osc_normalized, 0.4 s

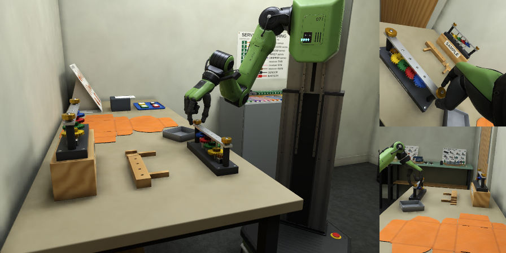R 510 -292 101, -3 -7 -100, 91 -41 0, 21, tips 15 21 124, 15 72 126, 7 43 74, -10 40 66. Base. Camera 1329 150 312, -84 -48 -24, -50 87 0

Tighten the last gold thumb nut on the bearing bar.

[-0.002, 0.008, -0.002, -0.359, 0.074, 0.596, 0.56, 0.000, 0.000, 0.000, 0.000, 0.000, 0.000, 0.000, 0.000, 0.000, 0.000, 0.000, 0.000, 0.000, 0.000, 0.000]
